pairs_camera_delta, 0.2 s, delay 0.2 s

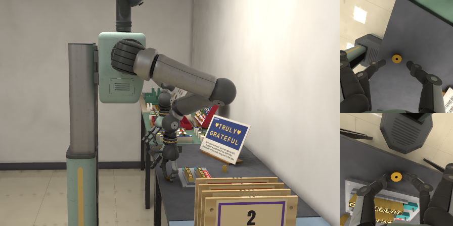R -5 270 1730, -4 97 22, -52 -21 82, 23, tips 0 -21 145, 23 102 129, 0 20 147, -23 101 130. L -41 158 2180, -8 98 17, 89 -1 45, 46, tips 0 32 145, 23 -102 129, 0 -31 147, -23 -102 130. Base. Camera 611, 2 -98 -19

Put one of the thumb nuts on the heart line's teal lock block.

R: position x=-1 y=-2 z=+1 rotation rx=+0.4 ry=-0.1 rz=+0.6 grip=-18 thumb thumb_x=+0 thumb_y=+12 thumb_z=-4 index index_x=+0 index_y=-7 index_z=+6 middle middle_x=+0 middle_y=-18 middle_z=-7 ring ring_x=+0 ring_y=-8 ring_z=+7 | L: position x=+0 y=+0 z=+0 grip=+1 thumb thumb_x=+0 thumb_y=+0 thumb_z=+0 index index_x=+0 index_y=+0 index_z=+0 middle middle_x=+0 middle_y=+0 middle_z=+0 ring ring_x=+0 ring_y=+0 ring_z=+0 | base forward=+0 left=+0 turn_left=+0.0
